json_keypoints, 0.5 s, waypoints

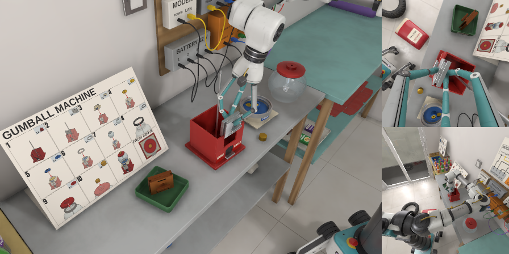R 553 -330 168, 23 -4 -97, 30 -95 10, 11, tips 0 -26 199, 7 2 198, -2 2 199. Base. Camera 913 324 802, -25 -69 -68, -94 33 0
{"arm": {"points": [525.7, -325.3, 284.8, 548.2, -314.8, 166.3, 557.6, -344.5, 169.6], "thumb": [0.0, -26.1, 198.9], "index": [7.0, 2.0, 197.9], "middle": [-1.6, 2.4, 198.9]}, "base": [0.0, 0.0, 0.000]}

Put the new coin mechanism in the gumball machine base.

{"arm": {"points": [525.3, -327.4, 238.7, 547.8, -317.3, 120.3, 556.9, -346.1, 123.4], "thumb": [-1.0, 0.4, 190.3], "index": [-4.9, -13.8, 190.3], "middle": [10.5, -16.7, 190.2]}, "base": [0.0, 0.2, 0.000]}
